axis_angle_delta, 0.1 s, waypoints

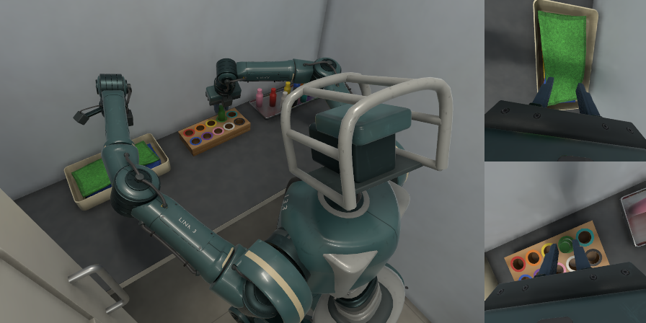R 599 -187 90, 35 -14 -93, -39 -92 -1, 28. L 647 189 154, 23 14 -96, 91 -39 16, 44. Base. Camera -73 391 781, 47 -47 -75, -72 -69 -2

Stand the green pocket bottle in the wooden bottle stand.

right position: 0.0 0.0 0.0; rotation: 0.00 -0.24 -0.97 0.7; gripper: 3.3
left position: 0.1 0.1 0.0; rotation: -0.12 0.01 -0.99 0.5
base: 0.0 0.0 0.0
